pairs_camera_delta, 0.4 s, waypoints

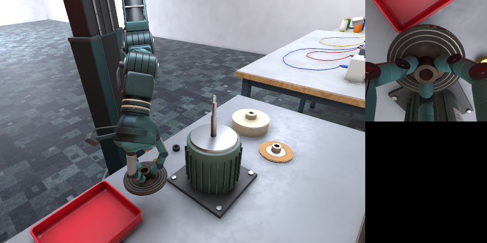R -92 120 549, 5 84 53, 22 -53 82, 24, tips 0 -20 151, 17 10 151, -18 10 151. Base. Camera 1224, -5 -85 -53

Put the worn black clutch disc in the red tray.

position x=-13 y=+23 z=+15 rotation rx=-0.5 ry=+1.4 rz=+0.8 grip=-15 thumb thumb_x=+0 thumb_y=+12 thumb_z=-6 index index_x=-14 index_y=-10 index_z=-8 middle middle_x=+14 middle_y=-10 middle_z=-8 | base forward=+0 left=+0 turn_left=+0.0
